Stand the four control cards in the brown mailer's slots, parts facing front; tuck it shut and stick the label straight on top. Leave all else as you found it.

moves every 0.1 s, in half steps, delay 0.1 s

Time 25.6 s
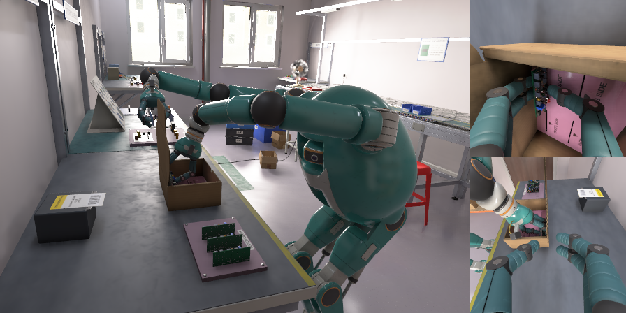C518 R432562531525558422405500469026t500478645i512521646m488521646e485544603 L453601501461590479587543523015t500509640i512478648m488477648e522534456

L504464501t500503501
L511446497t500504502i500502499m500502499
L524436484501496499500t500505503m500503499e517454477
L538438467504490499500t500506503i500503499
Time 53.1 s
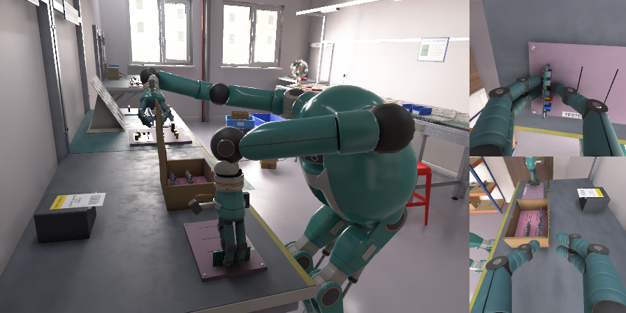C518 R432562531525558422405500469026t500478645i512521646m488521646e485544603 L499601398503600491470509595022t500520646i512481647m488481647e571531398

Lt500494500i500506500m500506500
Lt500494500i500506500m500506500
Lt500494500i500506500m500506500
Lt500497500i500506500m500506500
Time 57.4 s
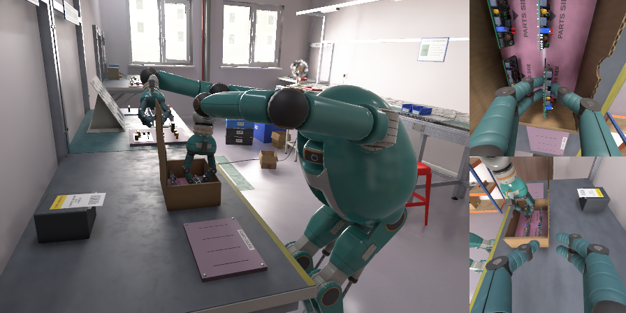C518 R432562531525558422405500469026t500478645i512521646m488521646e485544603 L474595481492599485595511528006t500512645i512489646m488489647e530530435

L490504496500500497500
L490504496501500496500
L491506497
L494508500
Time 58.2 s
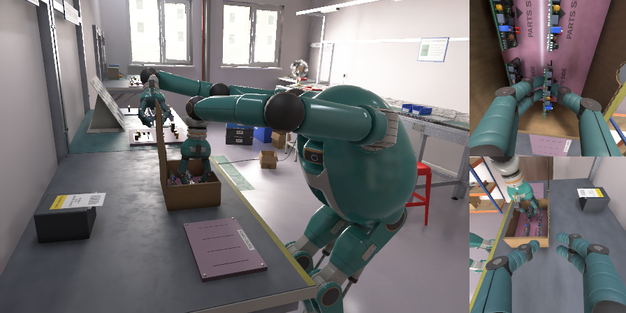C518 R432562531525558422405500469026t500478645i512521646m488521646e485544603 L471598480495599486596508528006t500512645i512489646m488489647e529532437

L503502503
L504502501
L504502501
L501502504
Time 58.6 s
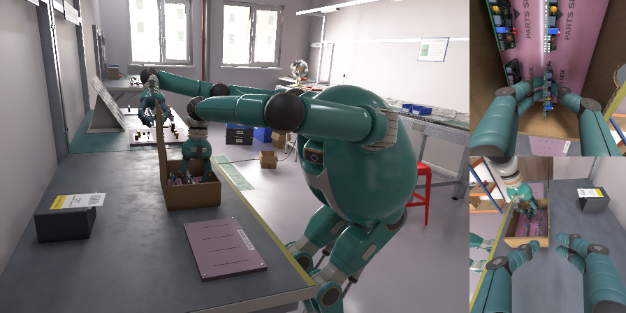C518 R432562531525558422405500469026t500478645i512521646m488521646e485544603 L472598480495599486596509528006t500512645i512489646m488489647e529532437

L497504506
L496504507
L497502506501500499500
L499502501507500501500
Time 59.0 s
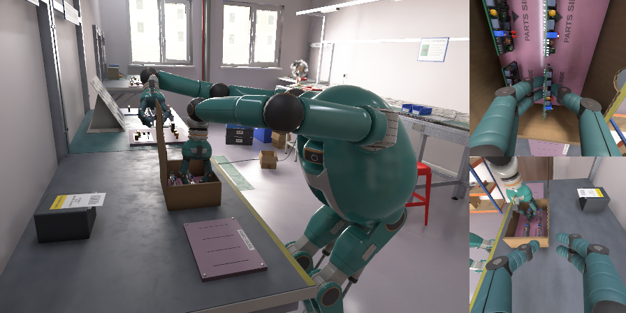C518 R432562531525558422405500469026t500478645i512521646m488521646e485544603 L472599481495599486596508528006t500512645i512489646m488489647e528533438

L500504497513500504500e510502479
L501506493514500505500
L503506494513500504500
L499504496510500501500
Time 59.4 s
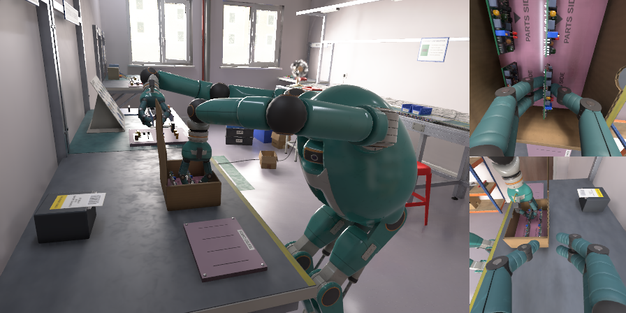C518 R432562531525558422405500469026t500478645i512521646m488521646e485544603 L472600481493600493596509528006t500512645i512489646m488489647e530533434

L494500497
L491500497
L490500496
hold
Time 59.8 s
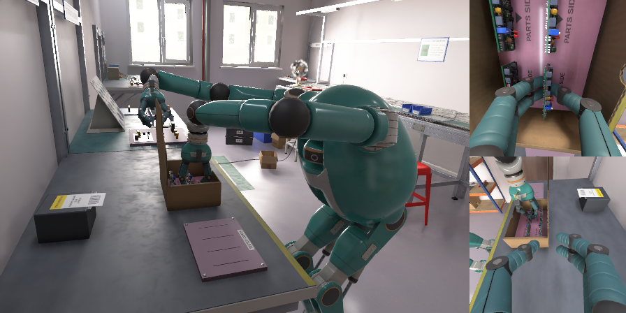C518 R432562531525558422405500469026t500478645i512521646m488521646e485544603 L471600481493600498596508529006t500512645i512489646m488489647e531534432

L496500499
hold
hold
hold
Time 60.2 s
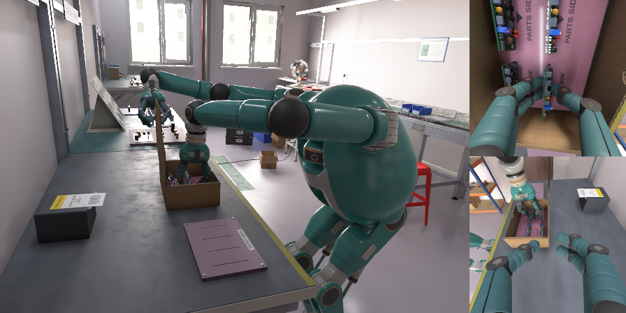C518 R432562531525558422405500469026t500478645i512521646m488521646e485544603 L470600480493600498596508529006t500512645i512489646m488489647e531535432

Lt500489495i500508497m500509496
Lt500495499i500503499m500504499
Lt500501500i500499500m500499500
Lt500502500i500498500m500498500
L500502500t500503500i500497500m500497500
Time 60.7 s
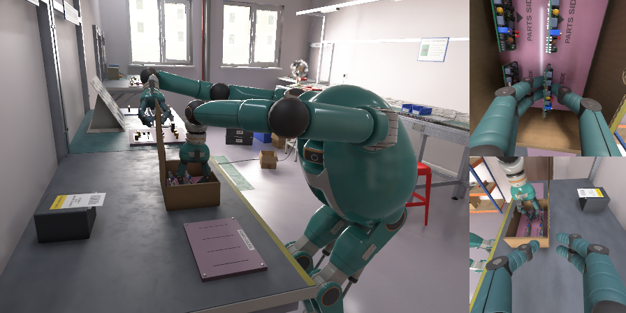C518 R432562531525558422405500469026t500478645i512521646m488521646e485544603 L470600480493600498596508529008t500513646i512488647m488488647e531535432

Lt500504500i500496500m500496500
Lt500508500i500492500m500492500
hold
hold
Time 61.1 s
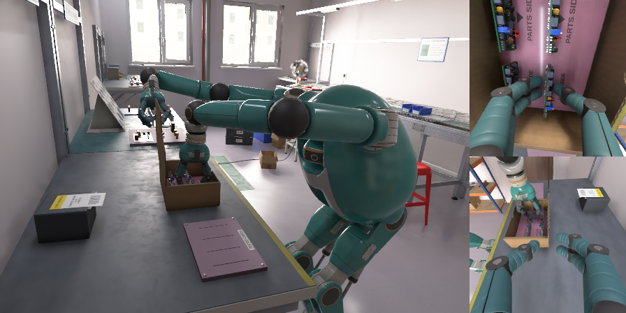C518 R432562531525558422405500469026t500478645i512521646m488521646e485544603 L470600480492600498595508529020t500519646i512483647m488483647e531535432

hold
hold
L500494500
L500484500
L500468500
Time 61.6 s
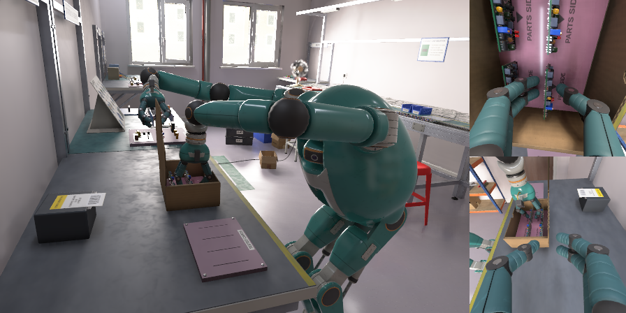C518 R432562531525558422405500469026t500478645i512521646m488521646e485544603 L470600480493600498596508529026t500522646i512479647m488479647e531534432

L501452499
L505434489504500501500
L511420474511500503500
L519416454523500505500
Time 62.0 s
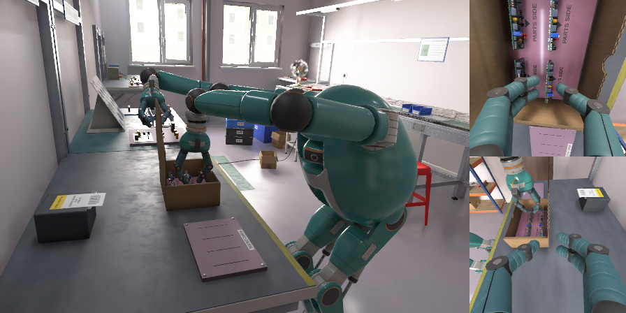C518 R432562531525558422405500469026t500478645i512521646m488521646e485544603 L470590479492600499595508529026t500522646i512479647m488479647e532530431

L524418435531500508500e568480421
L524428415541502509500e583494411
L521438403551502511500
L513448398560502510500
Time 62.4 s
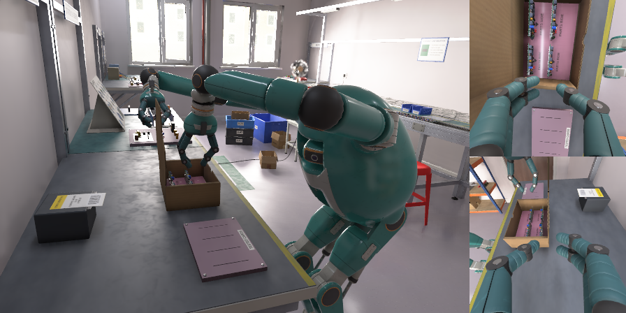C518 R432562531525558422405500469026t500478645i512521646m488521646e485544603 L475572466486597521595507530026t500522646i512479647m488479647e546526415

L500456394564502512500
L476466404560504513500
L453476422554504513500
L441496451544502509500
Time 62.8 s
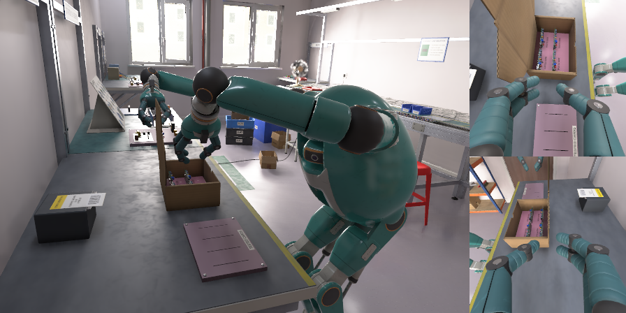C518 R432562531525558422405500469026t500478645i512521646m488521646e485544603 L474561445479576561595502530026t500522646i512479647m488479647e559534403

L440516475528500505500
L455520492514500503500
L475512500
L492504500501500501500
